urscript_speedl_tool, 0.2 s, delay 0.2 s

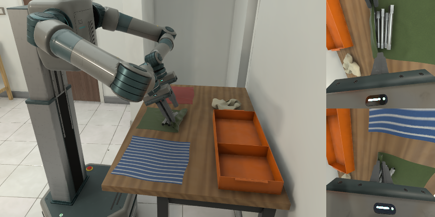R 34 578 1031, 45 89 -2, -88 45 16, 8. L 62 577 1192, 44 89 -13, -88 45 15, 0. Base. Camera 625, 0 45 89, 100 1 0

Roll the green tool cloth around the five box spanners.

speedl(in_tool([-0.001, -0.044, 0.021, -0.31, 0.02, 0.01]), a=5) # right
rq_move(239) # right
speedl(in_tool([-0.009, -0.022, 0.003, -0.22, -0.01, -0.01]), a=5) # left
rq_move(255) # left
set_base([0.000, 0.000, 0.00])
